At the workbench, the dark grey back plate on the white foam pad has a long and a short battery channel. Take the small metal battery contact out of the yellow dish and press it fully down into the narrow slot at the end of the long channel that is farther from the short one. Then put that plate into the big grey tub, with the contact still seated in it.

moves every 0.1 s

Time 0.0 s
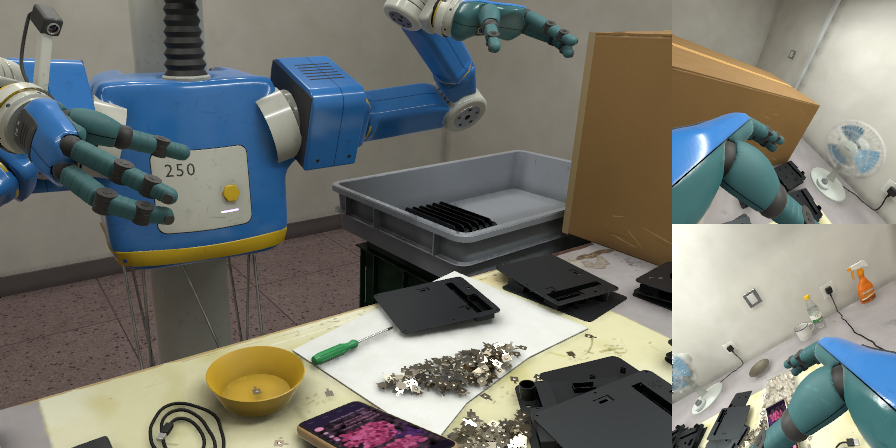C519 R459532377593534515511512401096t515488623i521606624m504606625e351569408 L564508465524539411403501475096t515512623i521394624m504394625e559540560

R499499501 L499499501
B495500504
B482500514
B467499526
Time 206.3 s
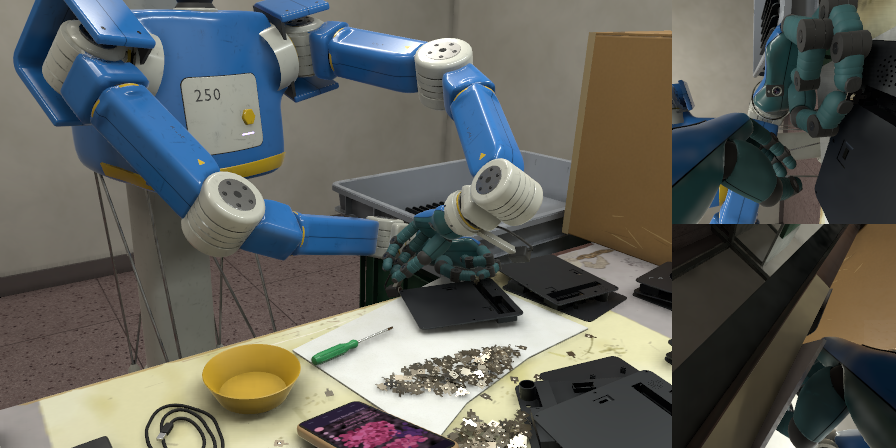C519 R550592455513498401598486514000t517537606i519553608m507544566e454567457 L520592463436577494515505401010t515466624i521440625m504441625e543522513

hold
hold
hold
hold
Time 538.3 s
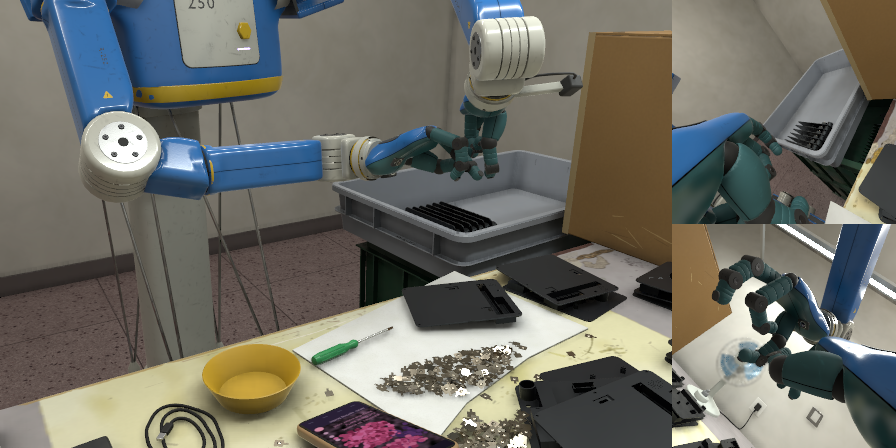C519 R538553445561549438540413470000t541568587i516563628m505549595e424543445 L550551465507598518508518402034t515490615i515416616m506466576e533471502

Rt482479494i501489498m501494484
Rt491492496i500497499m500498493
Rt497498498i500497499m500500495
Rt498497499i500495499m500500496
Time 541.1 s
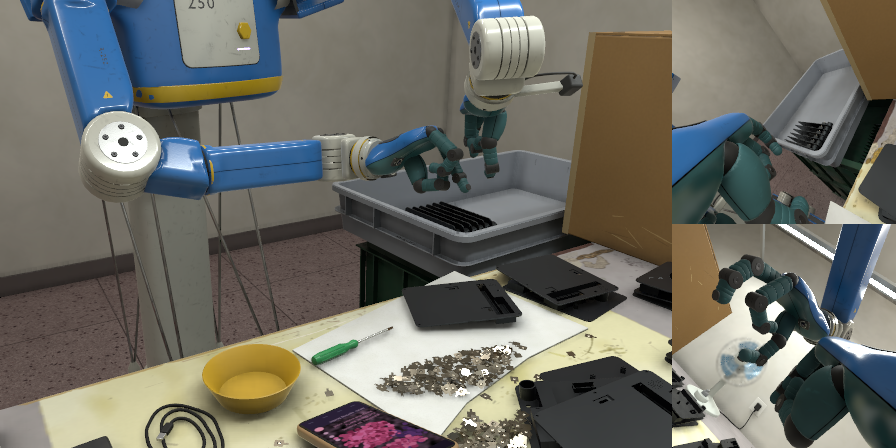C519 R538553445561549438540413470000t521544580i517546624m506543574e424543445 L550551465507598518508518402034t515490615i515416616m506466576e533471502

hold
hold
hold
hold
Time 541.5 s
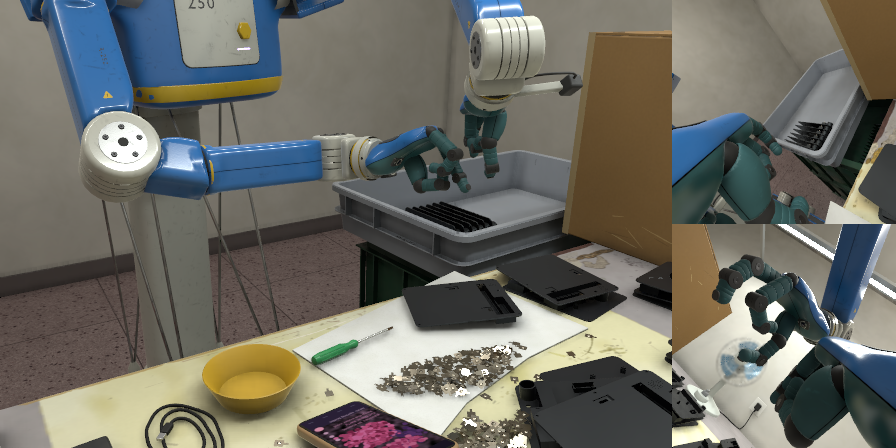C519 R538553445561549438540413470000t521544580i517546624m506543574e424543445 L550551465507598518508518402034t515490615i515416616m506466576e533471502

hold
hold
hold
hold
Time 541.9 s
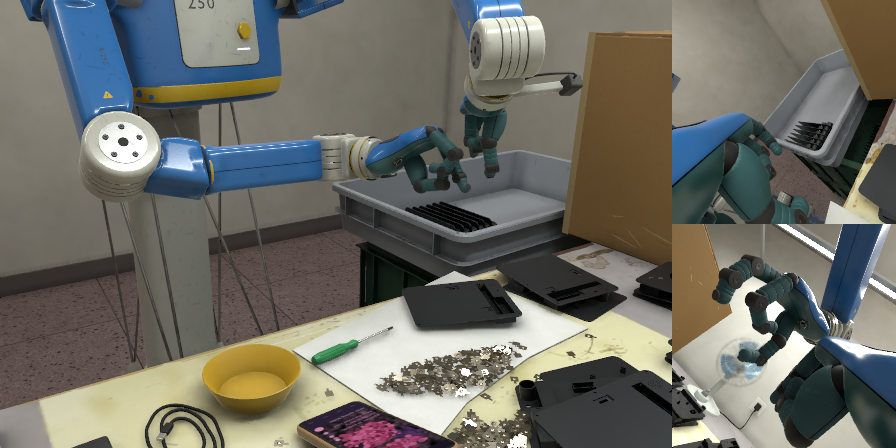C519 R538553445561549438540413470000t521544580i517546624m506543574e424543445 L550551465507598518508518402034t515490615i515416616m506466576e533471502

hold
hold
hold
hold
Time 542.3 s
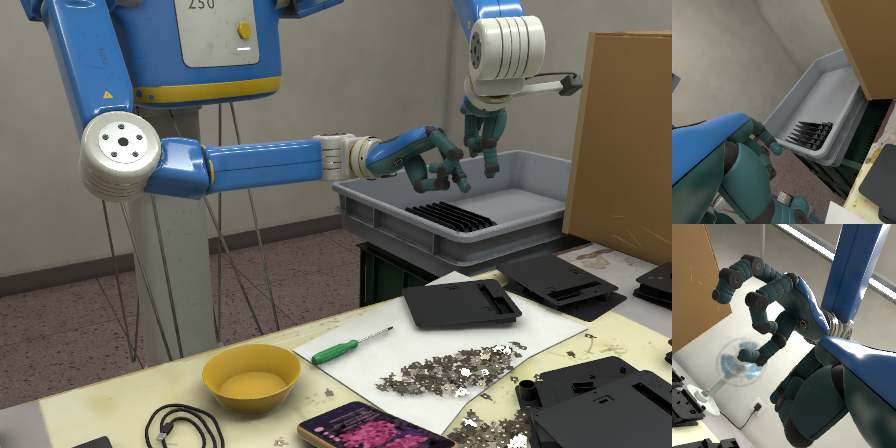C519 R538553445561549438540413470000t521544580i517546624m506543574e424543445 L550551465507598518508518402034t515490615i515416616m506466576e533471502

hold
hold
hold
hold
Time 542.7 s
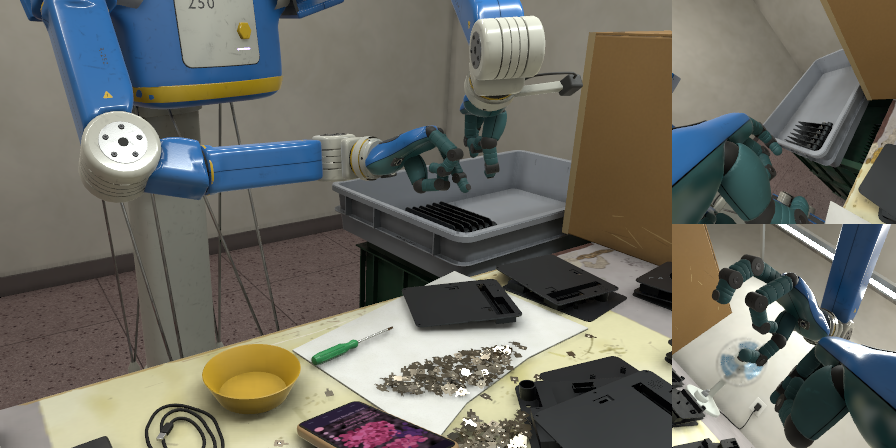C519 R538553445561549438540413470000t521544580i517546624m506543574e424543445 L550551465507598518508518402034t515490615i515416616m506466576e533471502

hold
hold
hold
hold
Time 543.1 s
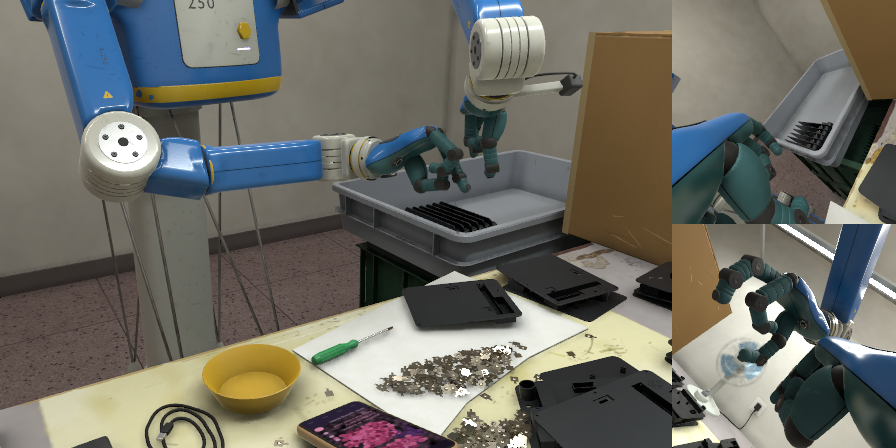C519 R538553445561549438540413470000t521544580i517546624m506543574e424543445 L550551465507598518508518402034t515490615i515416616m506466576e533471502

hold
hold
hold
hold
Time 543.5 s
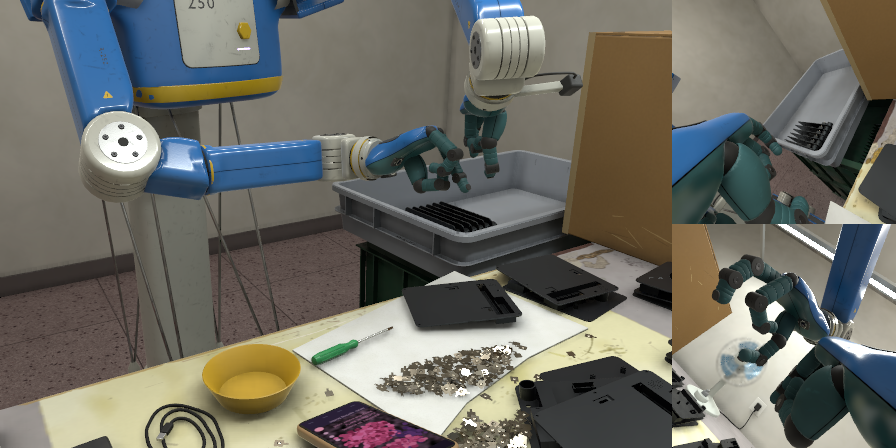C519 R538553445561549438540413470000t521544580i517546624m506543574e424543445 L550551465507598518508518402034t515490615i515416616m506466576e533471502

hold
hold
hold
hold
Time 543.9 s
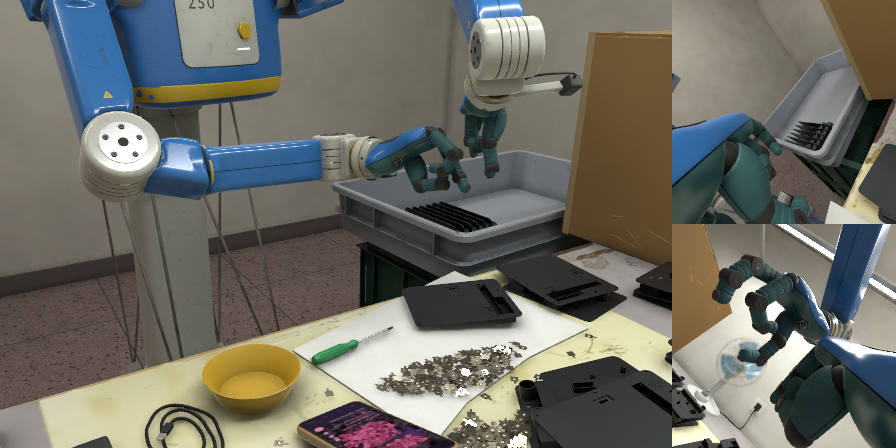C519 R538553445561549438540413470000t521544580i517546624m506543574e424543445 L550551465507598518508518402034t515490615i515416616m506466576e533471502

hold
hold
hold
hold
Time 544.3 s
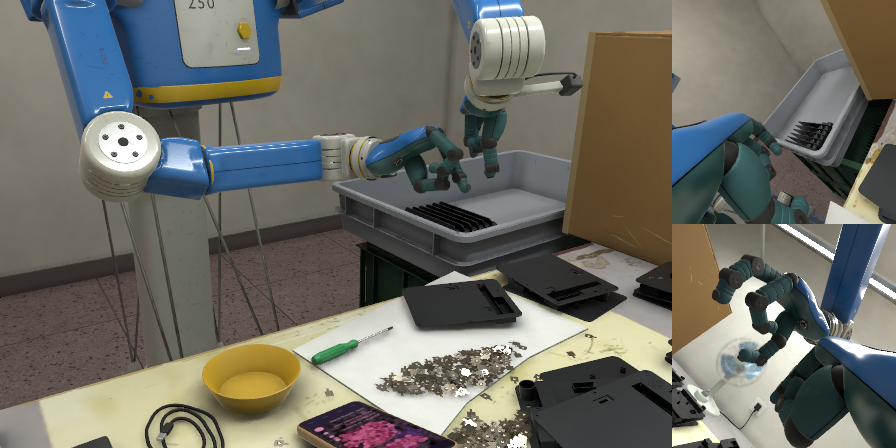C519 R538553445561549438540413470000t521544580i517546624m506543574e424543445 L550551465507598518508518402034t515490615i515416616m506466576e533471502

hold
hold
R500504494504501502500
R501510487507502505500
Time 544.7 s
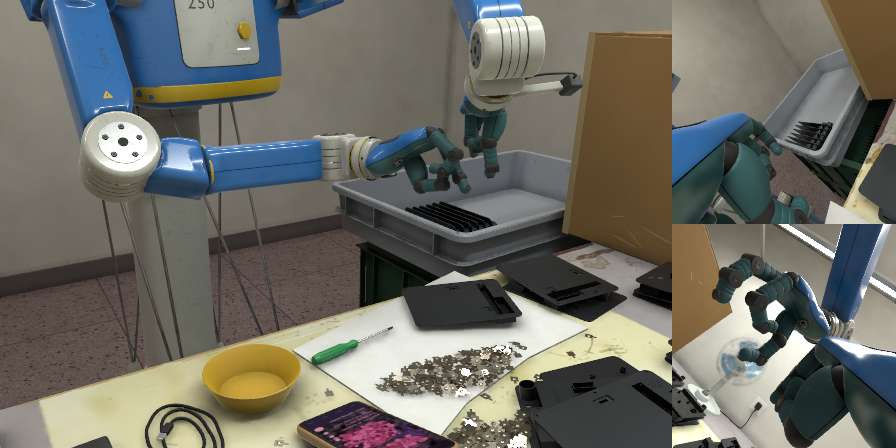C519 R538553445561550438540414470000t521544580i517546624m506543574e424543445 L550551465507598518508518402034t515490615i515416616m506466576e533471502

R502517480511504509500
R503522476514505511500
R505526476516505512500
R508528478516505512500e511495500
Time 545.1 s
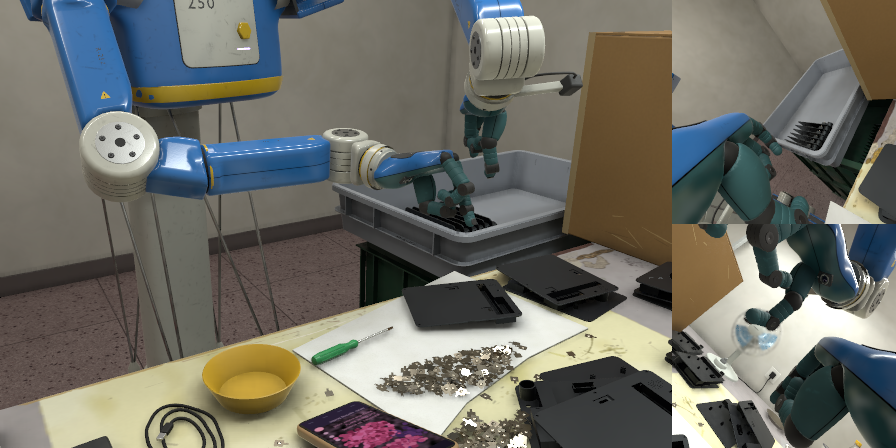C519 R539564435549569447549428451000t521544580i517546624m506543574e424543445 L550551465507598518508518402034t515490615i515416616m506466576e533471502

R512531481516505513500e518493503
R514534484515505513500e523492507
R515536487515505512500e526492510
R515536488514505511500
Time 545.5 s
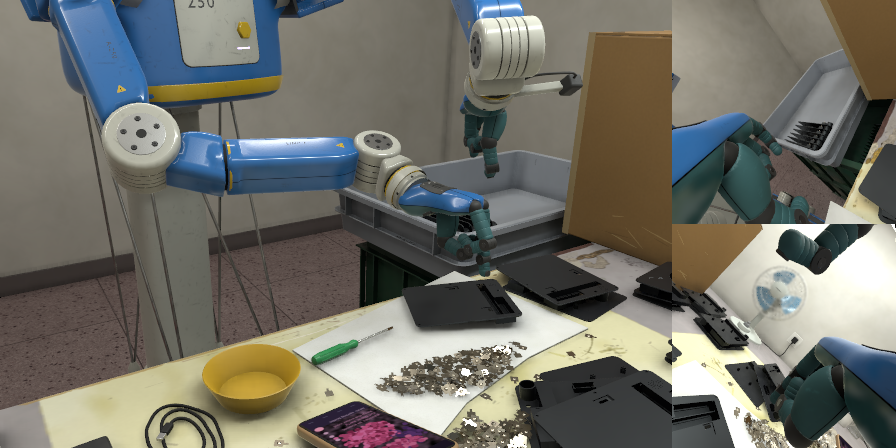C519 R544579428532586461555450434000t521544580i517546624m506543574e433540447 L550551465507598518508518402034t515490615i515416616m506466576e533471502

R510531492510503507500
R504525497506501504500
R500518500
R499512501
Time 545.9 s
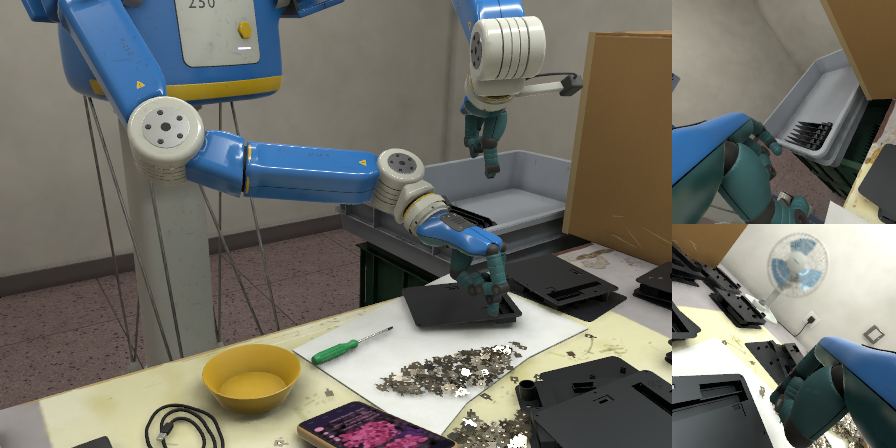C519 R547591427524592470557461427000t521544580i517546624m506543574e439539451 L550551465507598518508518402034t515490615i515416616m506466576e533471502

R499509501
R498508501
R499504501
hold
